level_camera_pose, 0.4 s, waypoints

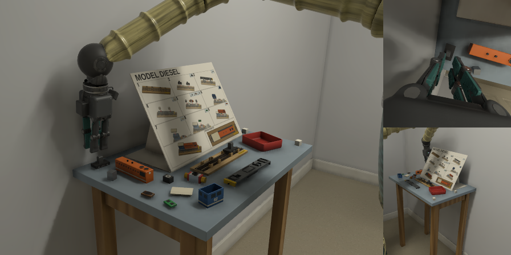R -263 315 849, -10 99 11, 73 15 -67, 19. Camera 395, 0 30 95, 100 -1 0
R434579462490599511573515433019

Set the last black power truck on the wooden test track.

R433583464489599511573515433019
